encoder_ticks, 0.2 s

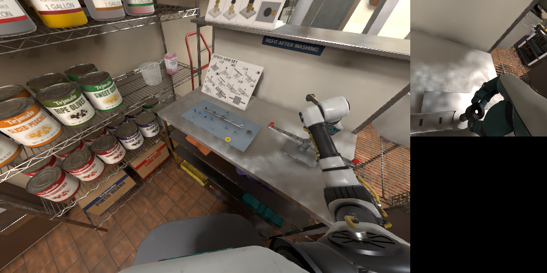R joints 22 46 85 11 -93 68, 450 -612 1026, 5 2 -100, 22 -97 -1, 23, tips 15 27 125, 24 65 126, 6 65 125, -10 43 56, -22 41 51. Torso joints 425. Base. Camera 71 -16 1525, 65 -8 -76, -13 -99 0
2298,2576,3015,2172,993,2820,23,15,27,125,24,65,126,6,65,125,-10,43,56,-22,41,51,425,0,0,2048

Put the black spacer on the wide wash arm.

2285,2565,3002,2162,1017,2826,8,16,37,123,23,59,124,6,62,124,-10,43,56,-21,40,52,425,0,0,2048
